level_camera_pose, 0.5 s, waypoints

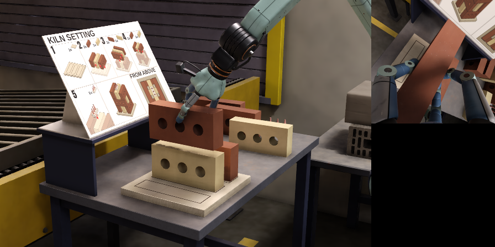R 5 406 1440, -50 81 30, 46 -4 89, 38, tips 0 -41 147, 7 19 141, -11 17 141. Base. Camera 633, 0 29 96, 100 0 0
R501602610450581530546496589038t500500500i500500500m500500500 B500500500

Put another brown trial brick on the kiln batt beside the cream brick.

R492619598450582528544497590024t500540483i486477485m518480485
